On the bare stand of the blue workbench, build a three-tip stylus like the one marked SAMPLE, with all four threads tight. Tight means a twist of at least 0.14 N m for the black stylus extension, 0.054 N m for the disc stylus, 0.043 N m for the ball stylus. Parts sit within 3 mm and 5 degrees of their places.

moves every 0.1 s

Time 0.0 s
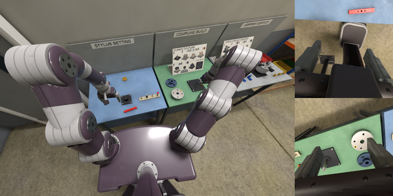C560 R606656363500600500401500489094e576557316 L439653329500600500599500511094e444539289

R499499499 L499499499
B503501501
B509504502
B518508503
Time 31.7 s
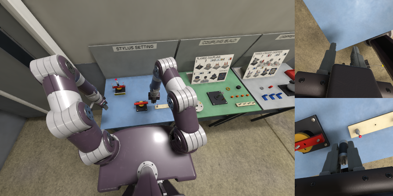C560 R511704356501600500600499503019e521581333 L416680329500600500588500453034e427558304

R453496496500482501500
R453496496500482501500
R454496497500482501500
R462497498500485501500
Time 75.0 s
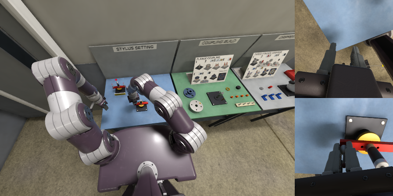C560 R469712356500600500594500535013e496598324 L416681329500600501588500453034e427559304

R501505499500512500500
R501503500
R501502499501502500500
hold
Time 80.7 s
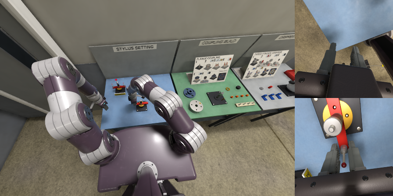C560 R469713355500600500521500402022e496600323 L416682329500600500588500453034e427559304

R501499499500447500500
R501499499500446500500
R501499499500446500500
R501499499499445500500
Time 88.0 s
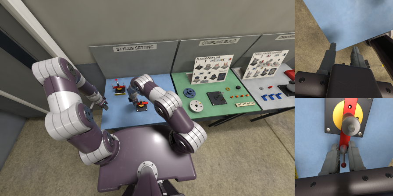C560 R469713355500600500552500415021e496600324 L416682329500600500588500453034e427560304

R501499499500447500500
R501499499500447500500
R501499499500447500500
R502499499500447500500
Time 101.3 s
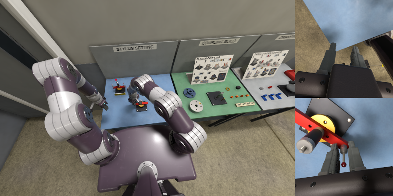C560 R469713355500600500449500414022e496600324 L416682329500600500588500453034e427560304

R501499499500446500500
R501499499500445500500
R502499499500445500500
R501499499500446500500
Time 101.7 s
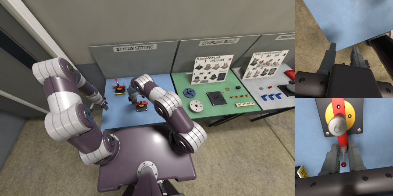C560 R469713355500600500530500405022e496600324 L416682329500600500588500453034e427560304

R501499499500446500500
R501499499500446500500
R501499499500446500500
R501499499500446500500
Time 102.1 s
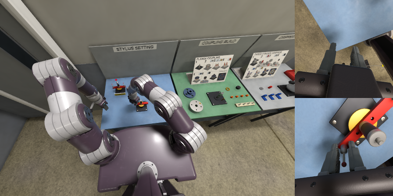C560 R469713355500600500591500458022e496600324 L416682329500600500588500453034e427560304

R501500499500446500500
R501499499500445501500
R502499499500450501500
R502499499500470500500
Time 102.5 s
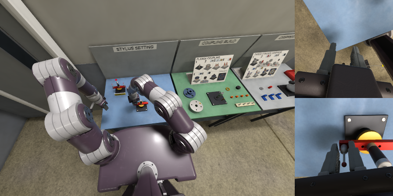C560 R469713355500600500593500538022e496600324 L416682329500600500588500453034e427560304

R501499499500490500500
hold
hold
R501499499500500500478
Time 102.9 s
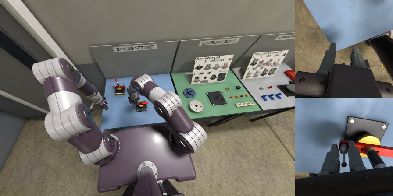C560 R469713355500600500589500546022e496600324 L416682329500600500588500453034e427560304

hold
hold
hold
R501499499500504500500
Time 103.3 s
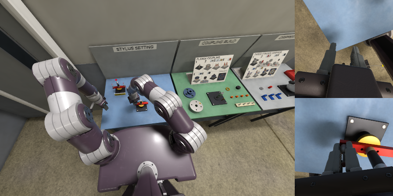C560 R469713355500600500589500545013e496600324 L416682329500600500588500453034e427560304

R501499499500523500500
R501499499500543500500
R501499499501552500500
R501499499501553500500
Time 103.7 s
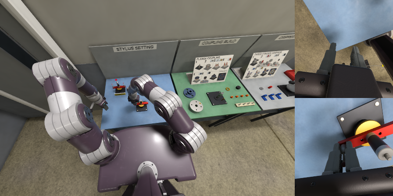C560 R469713355500600500598500482013e496600324 L416682329500600500588500453034e427560304

R501499499500553500500
R501499499500553500500
R502499499500553500500
R502499499500553500500
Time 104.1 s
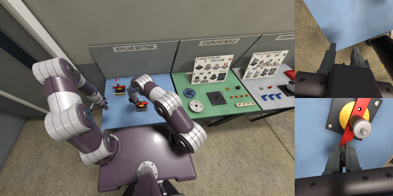C560 R469713355500600500554500416013e496600324 L416682329500600500588500453034e427560303

R502499499500553499500
R502499499500553500500
R502499499501553500500
R502499499500554499500
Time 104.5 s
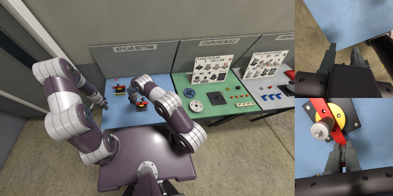C560 R469713355500600500475500403013e496600324 L416682329500600500588500453034e427560303

R502499499500554500500
R502499498500553500500
R501499499500554500500
R500499499500554500500
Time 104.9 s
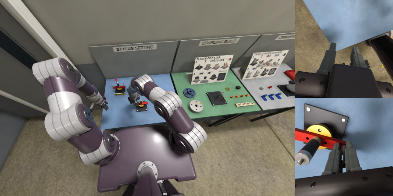C560 R469713355500600500412500452013e496600324 L416682329500600501588500453034e427560304

R500499500501553500500
R501499500501554500500
R501499499500554500500
R501499499500550500514
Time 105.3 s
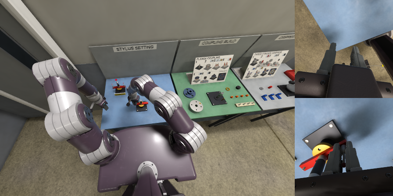C560 R469713355500600500405500531013e496600324 L416682329500600500588500453034e427560304

R501499499501531500509
R501499499501511500500
hold
hold
hold
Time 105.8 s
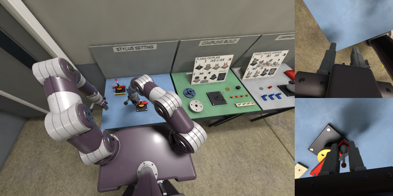C560 R469713355500600501412500548022e496600324 L416682329500600500588500453034e427560304

R502487499500496500500
R502475499500491500500
R502466499500487500500
R503462499499485500500
